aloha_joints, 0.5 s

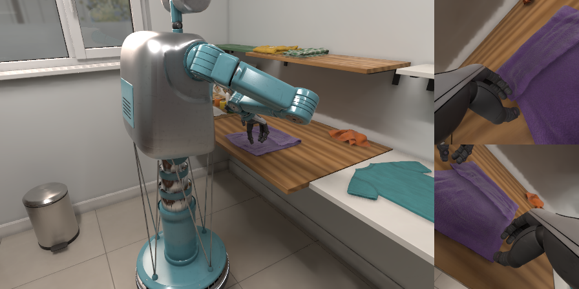R joints 68 39 -105 138 15 -95 103, 346 -120 853, 0 0 -100, 100 0 0, 29, tips 15 25 125, 21 69 126, 4 69 126. L joints 75 35 -97 109 35 -73 85, 470 119 833, -12 0 -99, -99 0 12, 29, tips 15 -25 124, 21 -69 125, 4 -69 125. Torso joints 313. Base. Camera -333 -988 1328, 44 80 -41, 87 -49 -2
[1.309, 0.617, -1.698, 1.902, 0.616, -1.273, 1.489, 0.30, 0.015, -0.025, 0.124, 0.021, -0.069, 0.125, 0.004, -0.069, 0.125, 1.194, 0.682, -1.824, 2.402, 0.260, -1.649, 1.796, 0.30, 0.015, 0.025, 0.125, 0.021, 0.069, 0.126, 0.004, 0.069, 0.126, 0.313, 0.000, 0.000, 0.000]

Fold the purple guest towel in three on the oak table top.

[1.260, 0.602, -1.711, 1.850, 0.566, -1.231, 1.494, 0.31, 0.015, -0.025, 0.124, 0.021, -0.068, 0.125, 0.004, -0.070, 0.125, 1.194, 0.682, -1.824, 2.402, 0.260, -1.649, 1.796, 0.31, 0.015, 0.025, 0.124, 0.021, 0.069, 0.126, 0.004, 0.069, 0.126, 0.313, 0.000, 0.000, 0.000]
